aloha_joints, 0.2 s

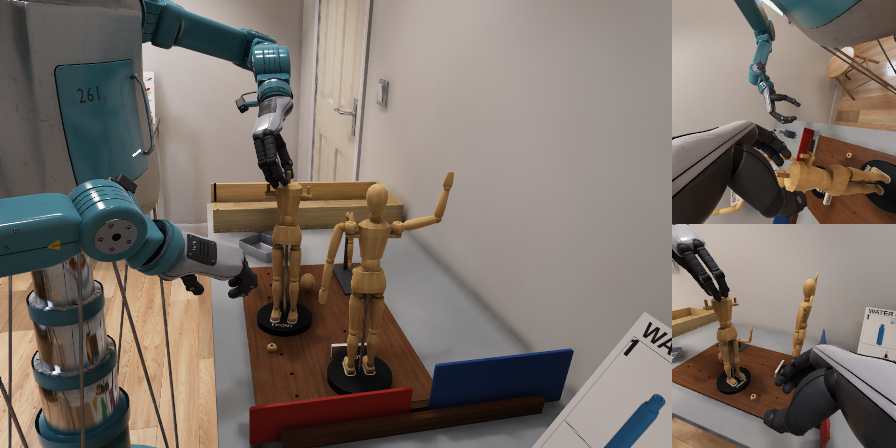R joints 10 54 -36 123 57 -42 34, 345 -133 982, -19 54 -82, 94 34 0, 33, tips 15 23 125, 24 71 126, 6 71 125. L joints 70 58 -81 131 69 -44 -25, 379 108 1084, 39 -7 -92, 3 100 -6, 47, tips 15 -16 124, 24 -78 126, 6 -78 126. Torso joints 439. Base. Camera 585 -727 1333, -12 92 -36, 99 15 6
[1.216, 1.015, -1.412, 2.282, 1.196, -0.771, -0.435, 0.49, 0.015, -0.016, 0.124, 0.024, -0.078, 0.126, 0.006, -0.078, 0.126, 0.172, 0.945, -0.633, 2.148, 1.002, -0.734, 0.600, 0.35, 0.015, 0.023, 0.125, 0.024, 0.071, 0.126, 0.006, 0.071, 0.125, 0.439, 0.000, 0.000, 0.000]

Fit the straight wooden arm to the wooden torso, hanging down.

[1.291, 1.117, -1.380, 2.291, 1.481, -0.816, -0.700, 0.49, 0.015, -0.015, 0.124, 0.024, -0.078, 0.126, 0.006, -0.078, 0.126, 0.173, 0.943, -0.634, 2.147, 1.001, -0.735, 0.600, 0.35, 0.015, 0.022, 0.125, 0.024, 0.071, 0.126, 0.006, 0.071, 0.125, 0.439, 0.000, 0.000, 0.000]
